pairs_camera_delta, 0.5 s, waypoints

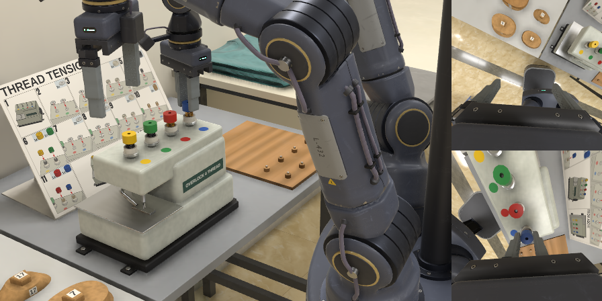R -76 -97 1514, 3 90 44, -63 -32 71, 26. L -154 -81 1051, 3 90 43, 28 -42 86, 110. Base. Camera 808, -3 -90 -43

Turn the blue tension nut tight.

R: position x=+0 y=+1 z=+0 rotation rx=+2.1 ry=+57.7 rz=+27.8 grip=-8 | L: position x=+0 y=+0 z=+0 rotation rx=+0.0 ry=+0.0 rz=+0.1
